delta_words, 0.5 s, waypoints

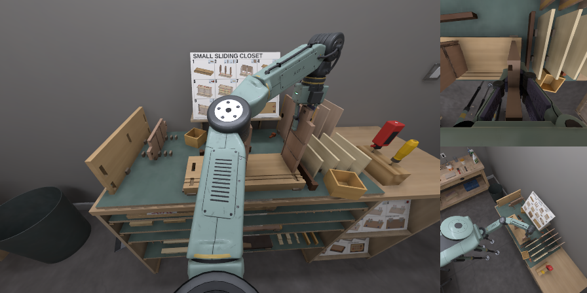R 296 273 490, 1 100 -5, 100 0 6, 14. Base. Camera 508, 0 60 80, 100 0 0

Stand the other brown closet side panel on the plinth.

R right 0 open 22 B500500500
